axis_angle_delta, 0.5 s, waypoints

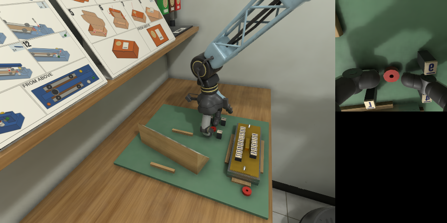R 786 4 23, -13 -3 -99, -17 -98 6, 30, tips 0 -28 157, 30 123 158, 0 25 159, -30 123 158. Camera 696 590 511, 37 -74 -56, -91 -40 -8

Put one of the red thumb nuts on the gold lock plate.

position: 0.0 0.0 -0.1; rotation: 0.09 -0.98 0.18 0.3; gripper: 3.0; thumb: 0.0 0.3 0.1; index: 0.0 0.2 -0.2; middle: 0.0 0.0 0.1; ring: 0.0 0.0 -0.1
